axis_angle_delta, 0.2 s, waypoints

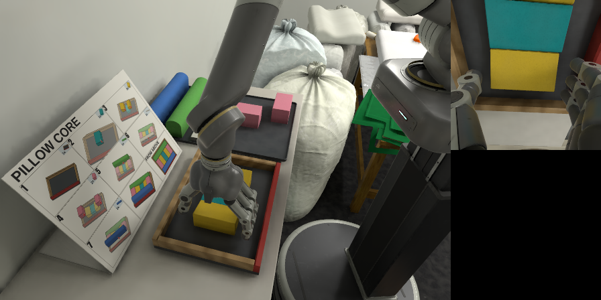R 577 173 965, -1 0 -100, -95 31 1, 141, tips 0 -85 177, 30 78 179, 0 79 179, -30 76 179. Base. Camera 597 624 1572, -6 -74 -66, -100 7 2

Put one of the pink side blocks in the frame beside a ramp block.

position: -0.6 -1.2 3.4; rotation: 0.00 -0.03 -1.00 1.0; gripper: 15.0; thumb: 0.0 -0.3 -0.1; index: 0.0 0.8 -0.1; middle: 0.0 0.6 0.0; ring: 0.0 1.0 -0.1
base: 0.0 0.0 0.0
